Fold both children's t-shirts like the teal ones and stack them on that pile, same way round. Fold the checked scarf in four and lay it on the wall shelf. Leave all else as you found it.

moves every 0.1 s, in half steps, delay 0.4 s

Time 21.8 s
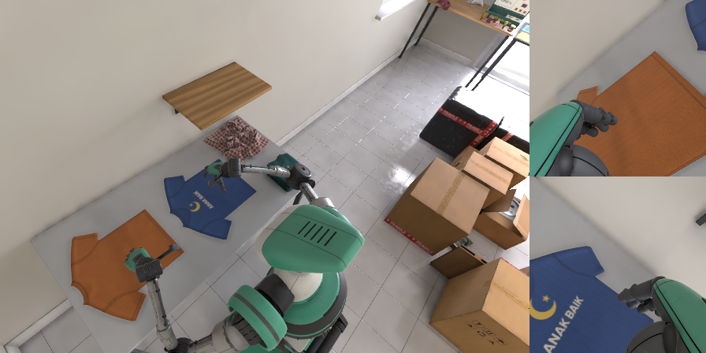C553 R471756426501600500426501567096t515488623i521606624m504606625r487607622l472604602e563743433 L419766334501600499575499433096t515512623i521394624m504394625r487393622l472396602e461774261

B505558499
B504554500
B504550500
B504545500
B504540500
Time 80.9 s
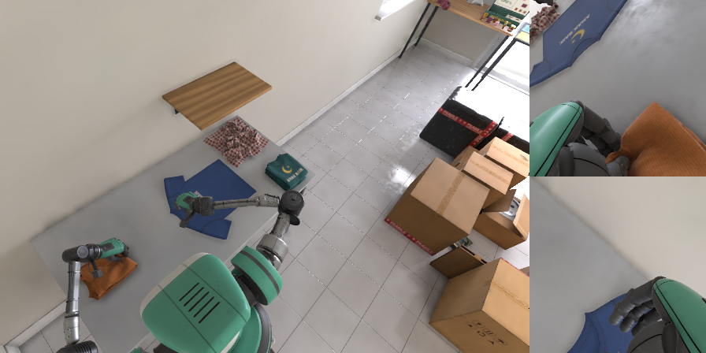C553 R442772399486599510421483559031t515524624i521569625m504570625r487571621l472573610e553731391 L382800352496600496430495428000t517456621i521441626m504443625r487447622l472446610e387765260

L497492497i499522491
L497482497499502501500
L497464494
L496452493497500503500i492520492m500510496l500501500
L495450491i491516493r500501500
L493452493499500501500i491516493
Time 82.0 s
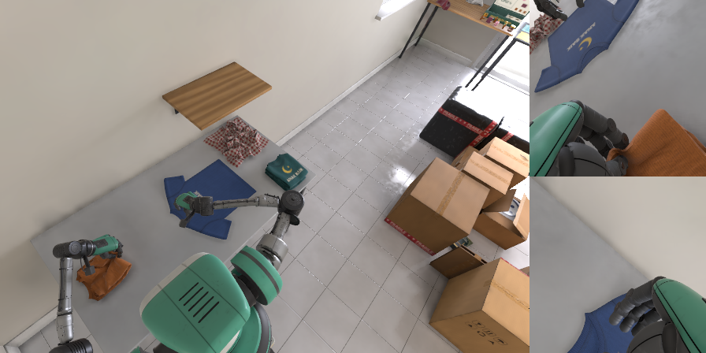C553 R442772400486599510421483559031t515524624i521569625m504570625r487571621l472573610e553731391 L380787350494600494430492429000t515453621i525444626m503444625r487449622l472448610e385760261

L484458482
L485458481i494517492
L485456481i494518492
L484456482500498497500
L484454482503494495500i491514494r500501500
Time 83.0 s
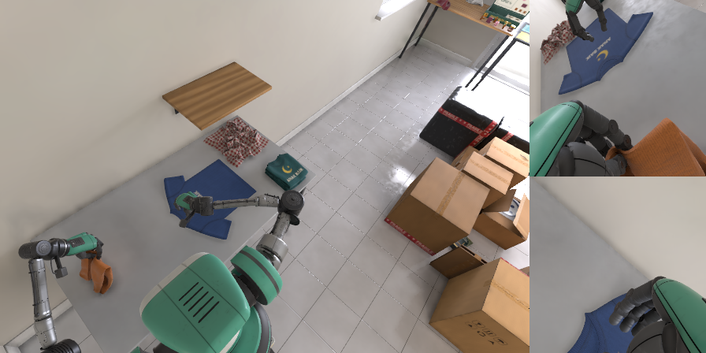C553 R442772400486599510421483559031t515524624i521569625m504570625r487571621l472573610e553731391 L372762340497600496432495427000t514452620i525446625m503443626r488451622l473449610e380750258

L500466494507486496500i501521491
L504470496507482496500m501517492r500502499
L506470497507480496500t511476488
L506472497509480495500l500501500
L508474500509480495500
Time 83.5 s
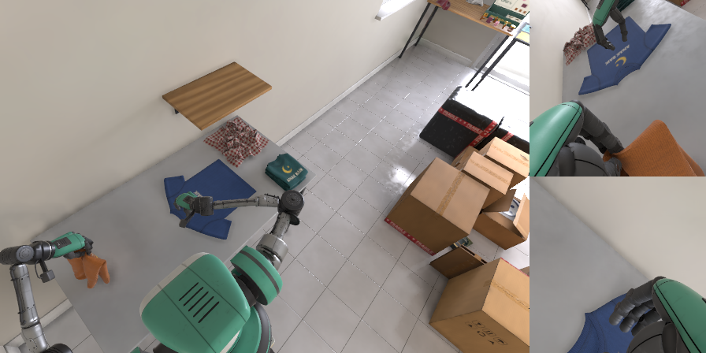C553 R442772400486599510421483559031t515524624i521569625m504570625r487571621l472573610e553731391 L370751337501600501439501421000t507452620i517444626m504440628r488450623l473449610e379746255

L513478502507480496500
L514482504507482496500
L512486505506486495500
L508492503503492497500
L504496502
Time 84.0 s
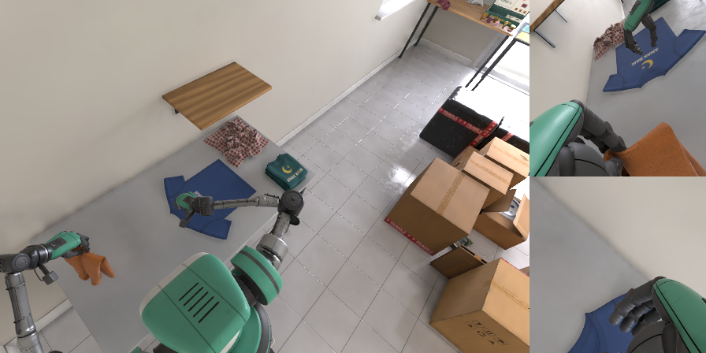C553 R442772400486599510421483559031t515524624i521569625m504570625r487571621l472573610e553731391 L372744337504600509455509411000t509452620i520445626m504440628r487451622l473450610e378747250

hold
hold
L497498500503494500500
L493494504504488499500
L490490507504482499500
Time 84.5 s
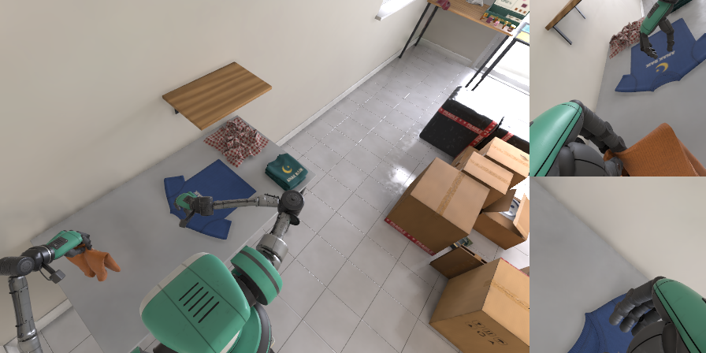C553 R442772400486599510421483559031t515524624i521569625m504570625r487571621l472573610e553731391 L374742338505599512463513408000t509452620i520445626m504440628r487451622l473450610e378748248

L488488511507478499500
L487488512508476500500
L485490511508476500500
L485490511507476499500
L485490511507476499500
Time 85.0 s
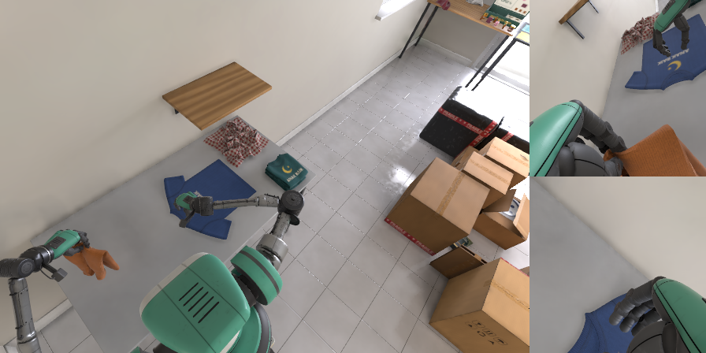C553 R442772400486599510421483559031t515524624i521569625m504570625r487571621l472573610e553731391 L373740340504599516473516405000t509452620i520445626m504440628r487451622l473450610e378748247

L487490512508476500500
L487490512508476500500
L487490512507474499500
L487492512507474499500
L487492512507476502500
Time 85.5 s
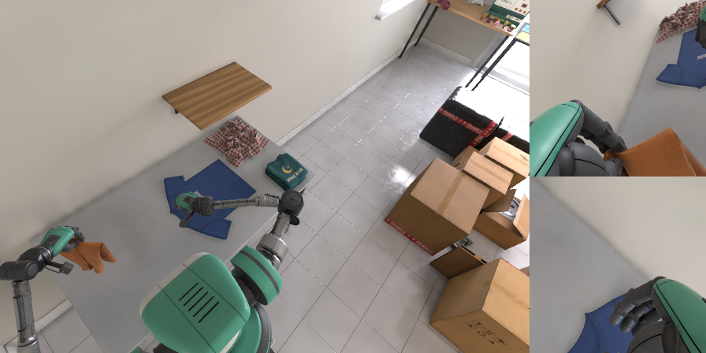C553 R442772400486599510421483559031t515524624i521569625m504570625r487571621l472573610e553731391 L368738343500597523495523403000t509452620i520445626m504440628r487451622l473450610e378749245

L485494513507476502500
L485492513507476502500
L485494513506476500500
L485494513504476502500
L486494515505474503500
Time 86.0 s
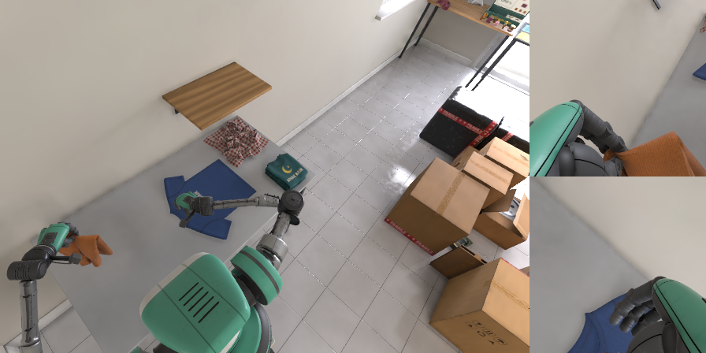C553 R442772400486599510421483559031t515524624i521569625m504570625r487571621l472573610e553731391 L364735348493595530520530407000t509452621i520445626m504440628r487451622l473450610e378749245

L486494515505474503500
L486496515504476504500
L485496513503476503500
L485494513504474502500
L485496516505474503500e500492518
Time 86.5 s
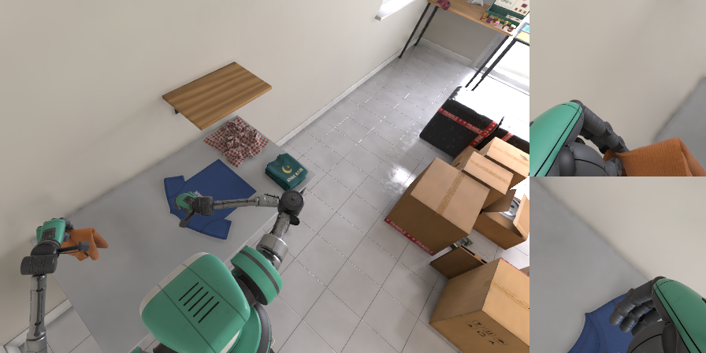C553 R442772400486599510421483559031t515524624i521569625m504570625r487571621l472573610e553731391 L359734351485594532539535415000t509452621i520445626m504440628r487451622l473450610e378748247

L484498515504474504500
L484496515504474504500
L486496515504476502500
L489498512504480502500
L492498509503486503500
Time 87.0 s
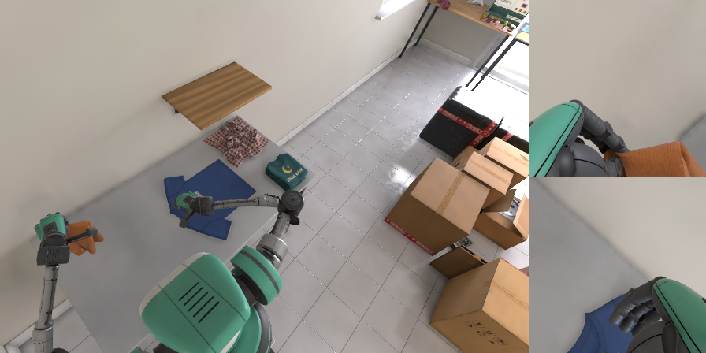C553 R442772400486599510421483559031t515524624i521569625m504570625r487571621l472573610e553731391 L355733355475592530557539428000t509452621i520445626m504440628r487451622l473450610e379747252

L496498504
hold
hold
hold
B500498500
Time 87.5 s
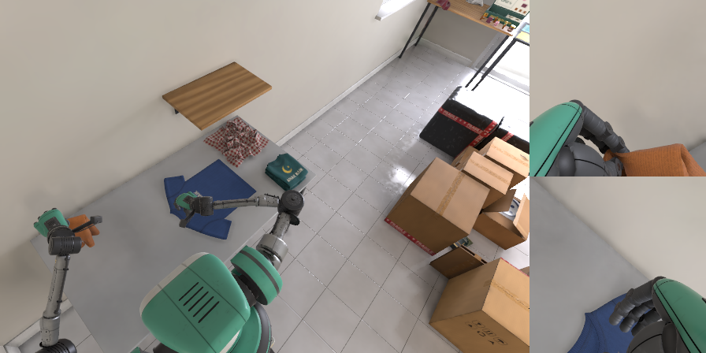C553 R442772400486599510421483559031t515524624i521569625m504570625r487571621l472573610e553731391 L351732359468590528568543440000t509452621i520445626m504440628r487451622l473450610e379746258

B499495500
B498492500
B497489500
B496486500
B495483500
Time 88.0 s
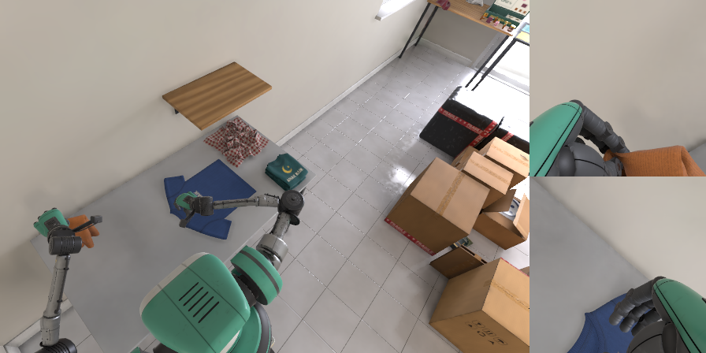C553 R442772400487599510421483559031t515524624i521569625m504570625r487571621l472573610e553731392 L351733359468590528568543440000t509452621i520445626m504440628r487451622l473450610e380746259

B495479500
B494476500
B493473500
B493471500
B492468500
